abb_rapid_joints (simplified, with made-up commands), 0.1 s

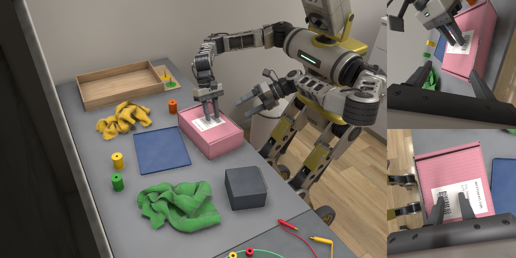R joints 78 34 -69 90 92 -82 -39, 500 -74 102, 5 42 -91, 100 2 7, 30. L joints 106 33 -105 137 -146 71 20, 421 13 163, 76 -38 -53, -57 -1 -82, 80. Torso joints 320. Base. Camera 1060 784 897, -37 -67 -64, -87 50 -2
T_ROB_R: MoveAbsJ [77.9,33.9,-69.3,89.6,92.1,-81.8,-38.8], v10, fine, tool0;
T_ROB_R: g_MoveTo 30.2;
T_ROB_L: MoveAbsJ [105.9,33.3,-104.8,137.4,-145.9,70.8,19.9], v10, fine, tool0;
T_ROB_L: g_MoveTo 80.3;
Set_torso [320.2];
Set_base [0.0,0.0,0.0];

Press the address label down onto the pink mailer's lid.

T_ROB_R: MoveAbsJ [76.1,35.2,-69.8,92.1,91.2,-80.3,-37.9], v150, fine, tool0;
T_ROB_L: MoveAbsJ [106.6,34.8,-105.4,138.2,-145.7,70.1,19.5], v80, fine, tool0;
Set_base [0.0,-0.1,0.0];
